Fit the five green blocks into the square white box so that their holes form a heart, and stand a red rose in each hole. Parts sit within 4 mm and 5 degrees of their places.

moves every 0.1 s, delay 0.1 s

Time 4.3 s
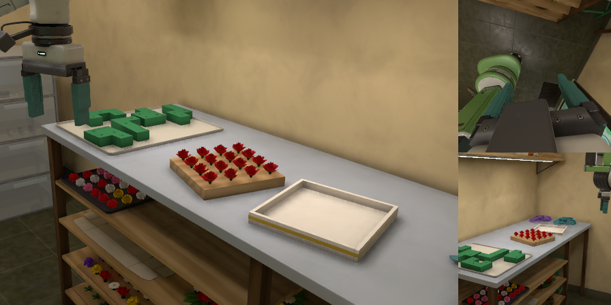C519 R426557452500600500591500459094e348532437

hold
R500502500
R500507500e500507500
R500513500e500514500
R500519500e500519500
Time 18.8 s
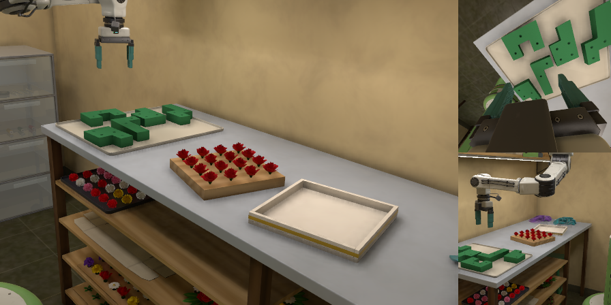C519 R399564652499600499586501551094e352506585

R462479506501488499500e485478487
R472484504501491500500e490486490
R484490502501495500500e494491494
R494496501500498500500
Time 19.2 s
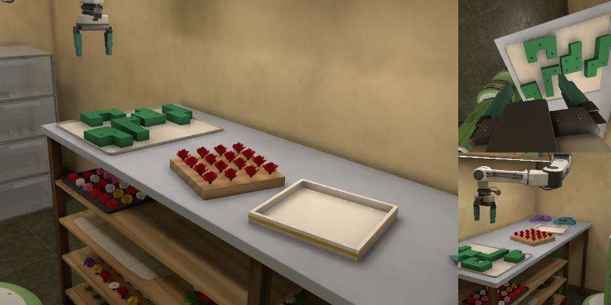C519 R387557653500600500578500562094e347499581

hold
R500500500
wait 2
R500502499
R500507499e500507500
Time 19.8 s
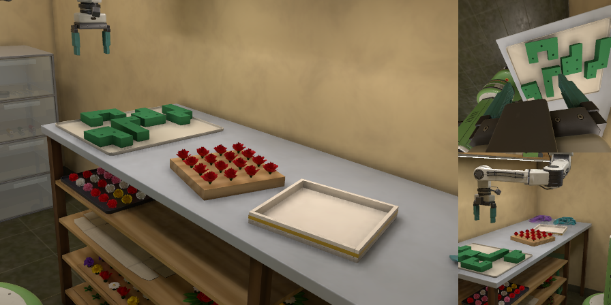C519 R386557653500600500578500563094e347499581

R500513500e500514500
R500518500e500519500
R500522500e500521500
R500526500e500524500
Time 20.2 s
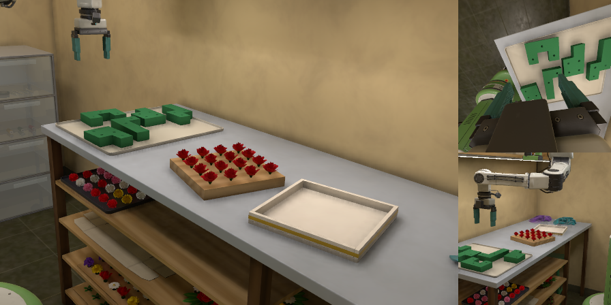C519 R386563653500600500578500563094e347506581

R500525500e500524500
R501523500e500523500
R500523500e500523500
R500522500e500523499
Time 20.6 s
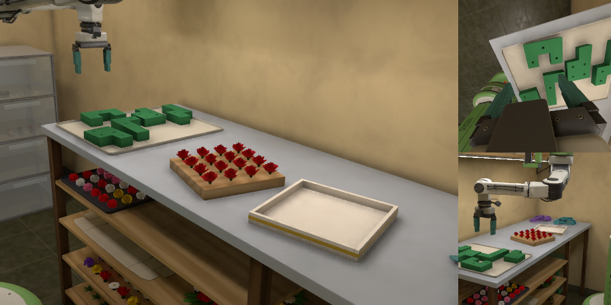C519 R386574653500600500578500563094e347517581

R500520499e500521499
R500518499e500519500
R500519500e500519500
R500518500e500518500
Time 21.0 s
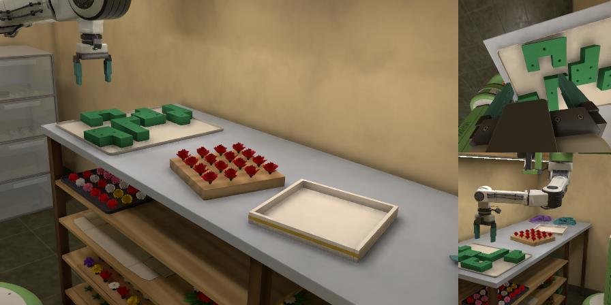C519 R386582653500600500578500563094e347523581

R500517500e500517500
R500516500e499517500
R500519500e500520500
R500519500e500520500
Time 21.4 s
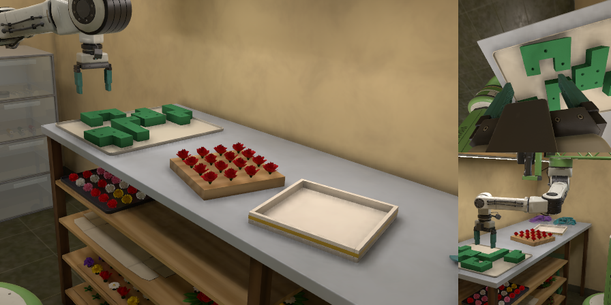C519 R386591653500600500578500563094e347533581

R500519500e500519500
R500518500e500519500
R500516500e499518500
R500511500e499514500
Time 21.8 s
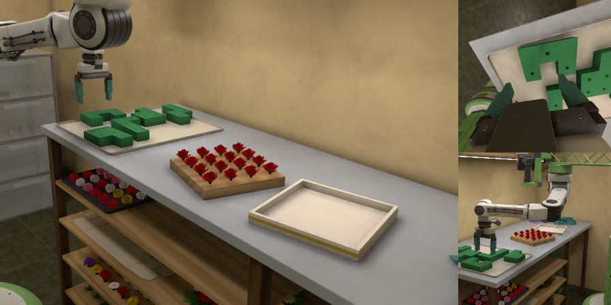C519 R386599653500600500578500563094e347542581

R500505499
hold
R500500500
hold
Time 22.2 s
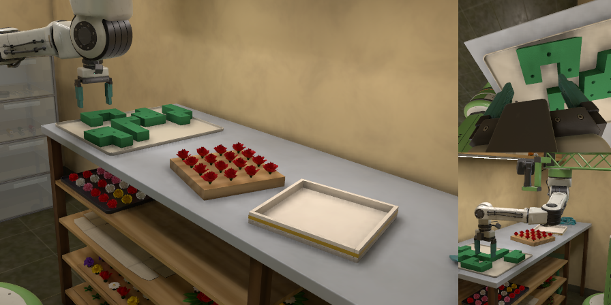C519 R386601653500600500578500563094e347543581

hold
R499508499500500500464
R498516498
R498519497
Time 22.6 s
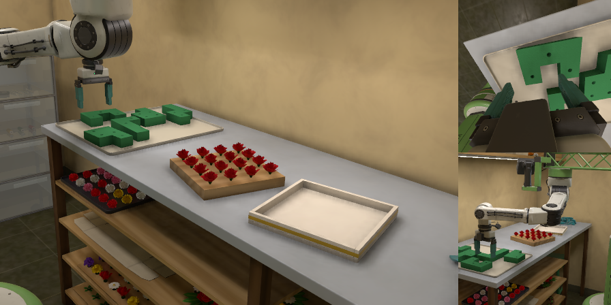C519 R386604653500600500578500563094e347545580

R498517497
R498510499
hold
hold
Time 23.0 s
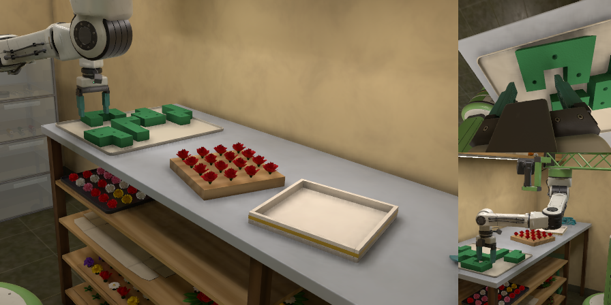C519 R385609652500600500578500563075e347548579

hold
hold
hold
R500501500
R500503500
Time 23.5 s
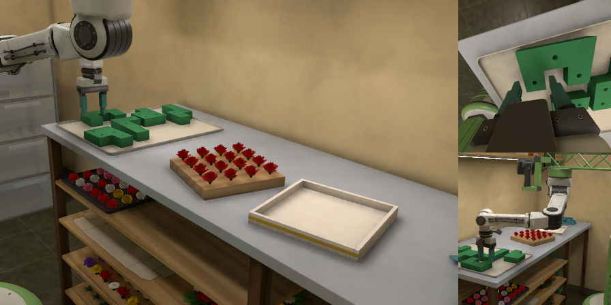C519 R385610652500600500578500563058e347548579

R500505499
R500506499
R500506500
R500505500500500500483
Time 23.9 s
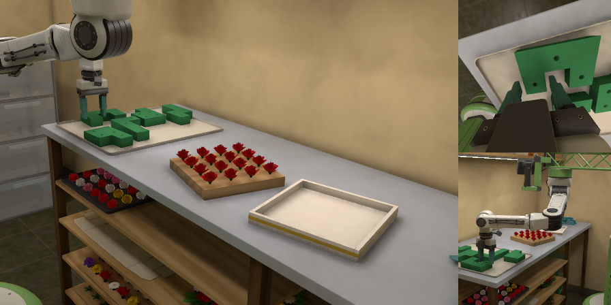C519 R385612652500600500578500563058e347549579

R500504500
R500503500
hold
hold
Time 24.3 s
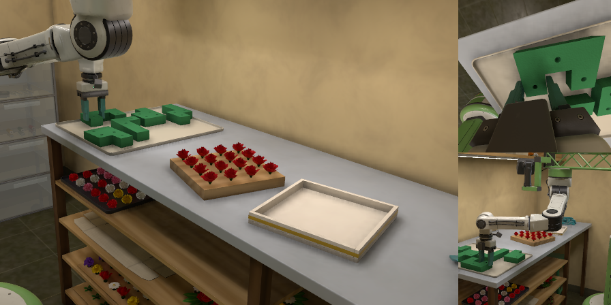C519 R385613652500600500578500563044e347550579

hold
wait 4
R500493500
R500485500e497490500
R500478499e496486500
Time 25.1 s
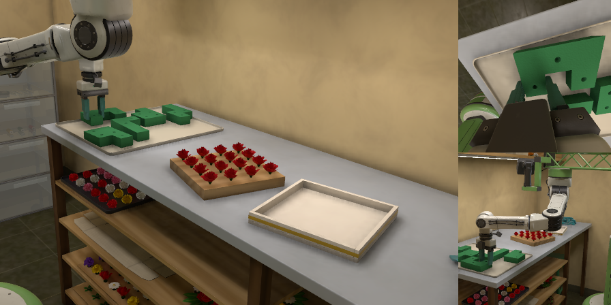C519 R385611652500600500578500563044e347548579

R503473499e497485501
R514470499500502500500e501485507
R528470498500505500500e505484513
R543481494500507500500
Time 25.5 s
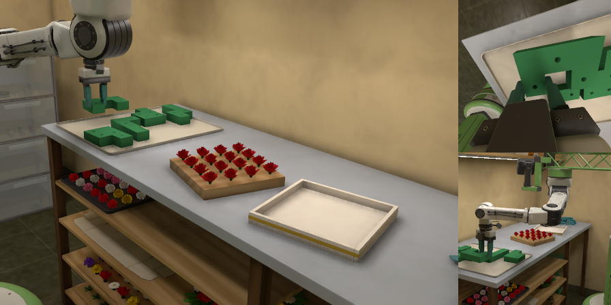C519 R391598652500600500580500560044e347542582

R552492492500508500500
R555499489500509500500
R555499488500509499500e519502523
R555500485500509499500e521500524
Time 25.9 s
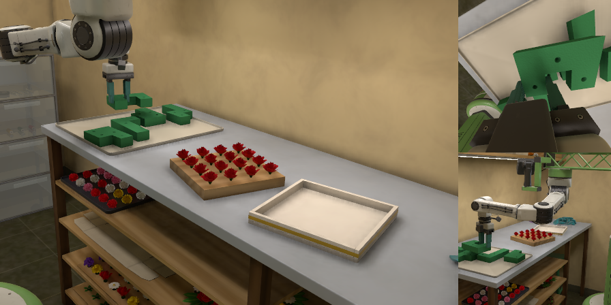C519 R414596648500600500587500549044e354542592

R554500483500509500500
R553500481500510500500
R553500479500510499500
R552500477500509499500e530500524
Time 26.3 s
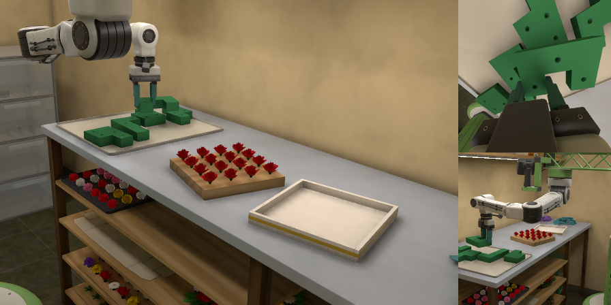C519 R438597641500600500593500536044e365543603

R551499476500509500500
R549499474500509500500
R549500472499509500500
R548500470500509500500e539501521
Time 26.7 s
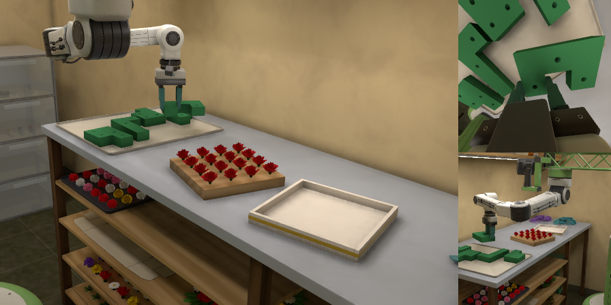C519 R460596630500600500597500523044e380544613

R547500469500509499500
R545499467500509499500
R544499465500509500500
R544500464500510500500e548500513
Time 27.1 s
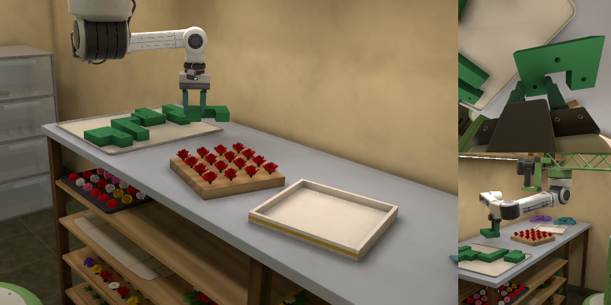C519 R480596616500600500600500510044e398545621

R542500463500510500500e550500510
R540500461500509500500e551501507
R539500459499509499500e550501504
R538499458499509499500
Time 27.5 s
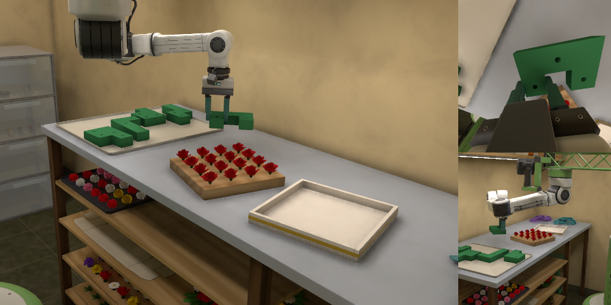C519 R499597600500600500600500495044e420545625

R537499457500509500500
R535500456500509500500
R533500455500509500500e551499492
R531500454500509499500e552499487
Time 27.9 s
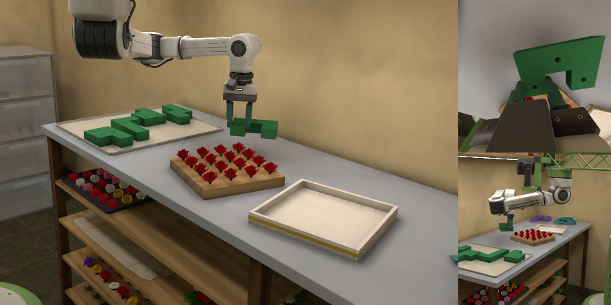C519 R513596584500600500599500483044e438546624

R530499452500509499500e551500484
R528499451500509500500e551500480
R527499450500510500500e550498477
R525500450500510500500e547498475
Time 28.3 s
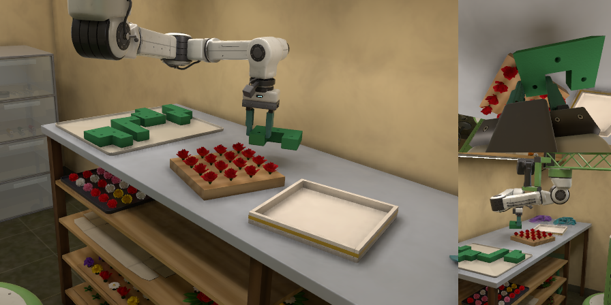C519 R528596561500600500595500468044e467545616

R523500449499509499500e544500472
R521500447499509499500e542500469
R519500447500509500500e541499466
R517499446500509500500e539500463
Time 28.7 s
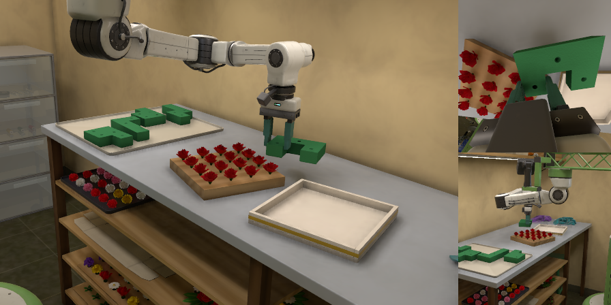C519 R538597538500600500589500455044e486544602

R515500446500509499500e536500461
R512504446500509499500e532500461
R510509450500508500500e527502462
R506515465499506500500e516507473
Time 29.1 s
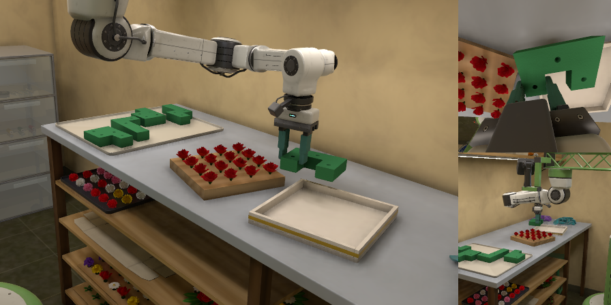C519 R543598518500600500583500445044e498544590

R503518482
R501514494500501499500
R500508497
R500503499
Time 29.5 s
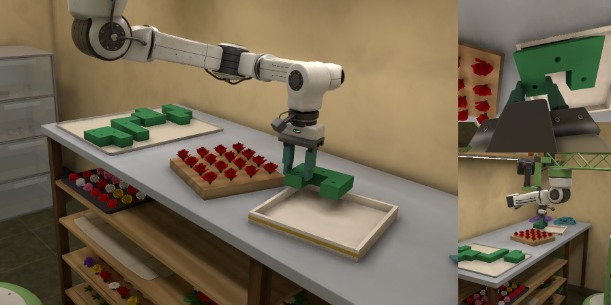C519 R545604511501600500581500441044e503548582

hold
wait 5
R501500499
R502502497
R503503496
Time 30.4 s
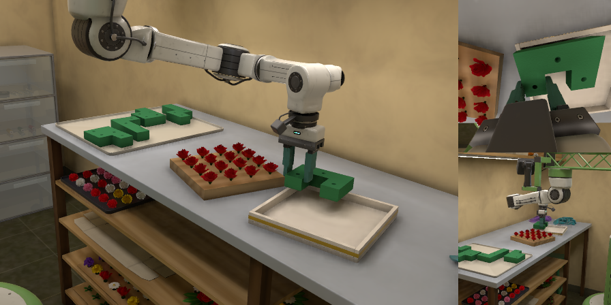C519 R545605510501600500581500442044e503548581

R503502496
R503502497
R502503497
R501505498
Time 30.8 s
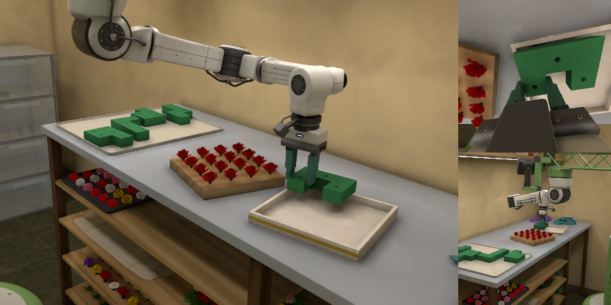C519 R547606509500600500581500442044e504549579

R500505499
R500505500
R500505501
R500505502
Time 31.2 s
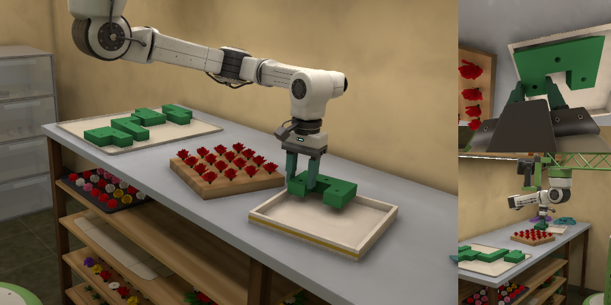C519 R547608509500600500581500442044e504550579

R499505502
R499505502
R499505502
R500505502
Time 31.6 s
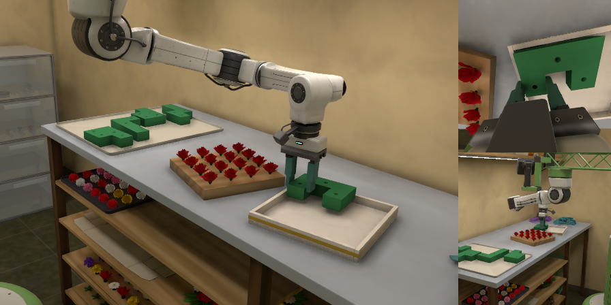C519 R547611509501600500581500441044e503552580

R500504502
R500503501500500500510
hold
hold
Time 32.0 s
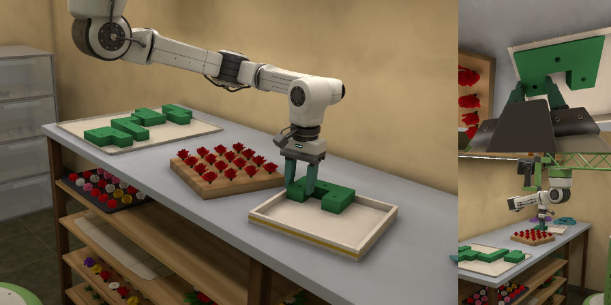C519 R547612510500600500581500441044e503552580

hold
hold
hold
hold
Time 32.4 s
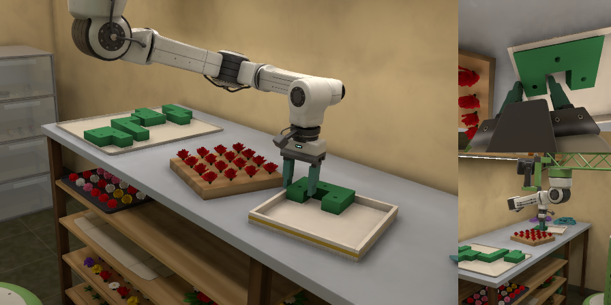C519 R547612510500600500581500441054e503552580

hold
R500491500
R499481502500499501504e501488505
R493476514500497501500e495486516
R487477528500495500500e486488528
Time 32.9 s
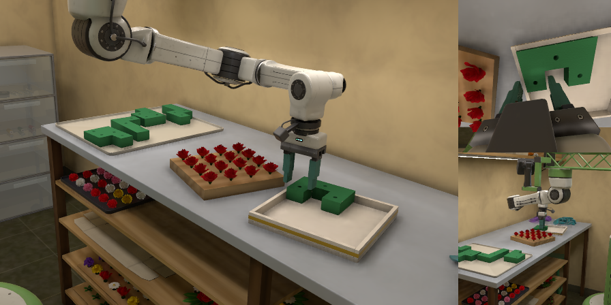C519 R546607511500600500582500442054e503550580

R482484540500492500500
R479494546500490500500
R477500549500490500500
R476500550500490500500e461501539
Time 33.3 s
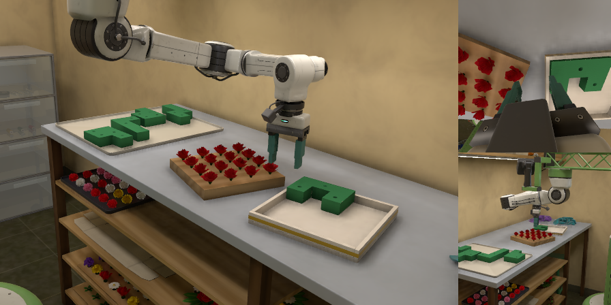C519 R536602531501600500589499454058e489549599

R476500550500490501500e459499537
R475500549500490501500e457500533
R475500548500490501500e455500530
R475499548500490500500
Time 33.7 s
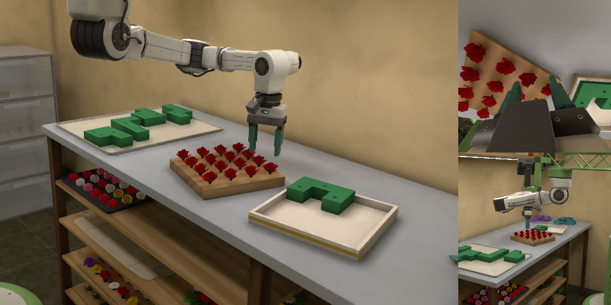C519 R525602552500600500595500469058e470548613

R474500548500490500500
R473500548500490500500
R473500548501490501500e448496519
R473499548501490501500e449494515
